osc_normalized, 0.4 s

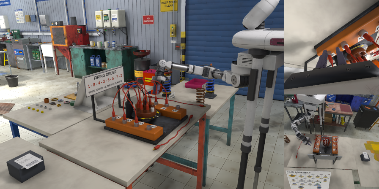R 796 180 131, -9 47 -88, -97 16 19, 28. Base. Camera -292 1429 662, 67 -68 -31, -72 -69 -4

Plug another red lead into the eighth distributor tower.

[-0.240, -0.284, -0.068, -0.289, 0.249, -0.243, 0.49, 0.000, 0.000, 0.000]
